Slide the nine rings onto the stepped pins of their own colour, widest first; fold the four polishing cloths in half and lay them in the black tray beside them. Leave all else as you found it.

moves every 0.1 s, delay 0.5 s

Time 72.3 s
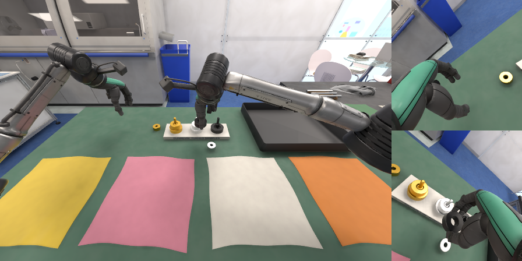C541 R505570351500600500499500600036t515520624i524572625m506570626r490542556l478542551e583537293 L426567367500600500500500400056t516489625i523418625m506417626r490460566l479461559e393558274 E500528

R509499507
R504499503
hold
hold
hold
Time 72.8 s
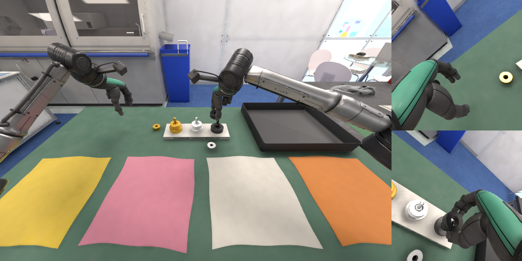C541 R518570363500600500499500600036t515520624i524572625m506570626r490542556l478542551e588537290 L426567367500600500500500400056t516489625i523418625m506417626r490460566l479461559e393558274 E500528

hold
R501502500
R501505501
R501511500
R500514500500499499500
R499516499
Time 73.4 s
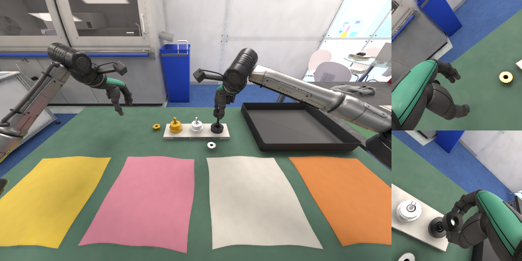C541 R520570364500600500499500600036t515520624i524572625m506570626r490542556l478542551e588537290 L426567367500600500500500400056t516489625i523418625m506417626r490460566l479461559e393558274 E500528

R499515499500500499500
R500511499
R500506500
hold
hold
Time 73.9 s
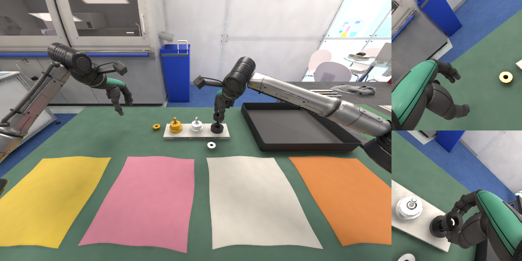C541 R520576364501600500499500600036t515520624i524572625m506570626r490542556l478542551e589540290 L426567367500600500500500400056t516489625i523418625m506417626r490460566l479461559e393558274 E500528

hold
R500500499
R500502499
R500503499
R500503500
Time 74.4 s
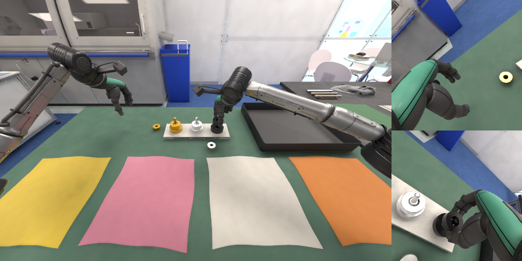C541 R520580364501600500499500600036t515520624i524572625m506570626r490542556l478542551e589541289 L426567367500600500500500400056t516489625i523418625m506417626r490460566l479461559e393558274 E500528

R500503500
R500504499
R500504499
R500503500
R500503500
R500504499
